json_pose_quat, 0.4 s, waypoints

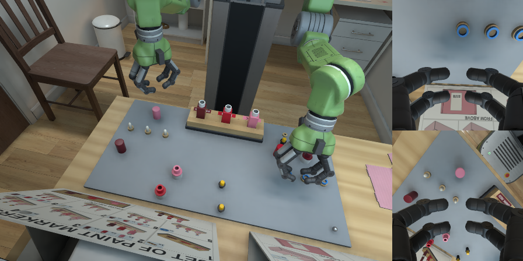R 427 -214 914, 0 0 -100, -72 70 0, 22, tips 19 -19 131, 18 19 131, -18 18 131, -18 -18 130. L 577 202 825, 36 1 -93, -4 100 0, 21, tips 19 19 130, 18 -18 131, -18 -18 131, -18 19 131. Base. Camera 913 -11 1326, -65 -11 -76, -21 98 4
{"right": {"position": [0.427, -0.214, 0.914], "rotation": [0.000, 0.388, -0.922, -0.001], "gripper": 0.022, "thumb": [0.019, -0.019, 0.131], "index": [0.018, 0.019, 0.131], "middle": [-0.018, 0.018, 0.131], "ring": [-0.018, -0.018, 0.130]}, "left": {"position": [0.577, 0.202, 0.825], "rotation": [0.184, -0.021, 0.983, 0.003], "gripper": 0.021, "thumb": [0.019, 0.019, 0.130], "index": [0.018, -0.018, 0.131], "middle": [-0.018, -0.018, 0.131], "ring": [-0.018, 0.019, 0.131]}, "base": [0.000, 0.000, 0.000]}

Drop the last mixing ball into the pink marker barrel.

{"right": {"position": [0.427, -0.214, 0.913], "middle": [-0.018, 0.019, 0.131]}, "left": {"position": [0.679, 0.325, 0.787], "rotation": [0.212, -0.214, 0.952, 0.048], "gripper": 0.022, "index": [0.018, -0.019, 0.131], "middle": [-0.018, -0.018, 0.130]}}
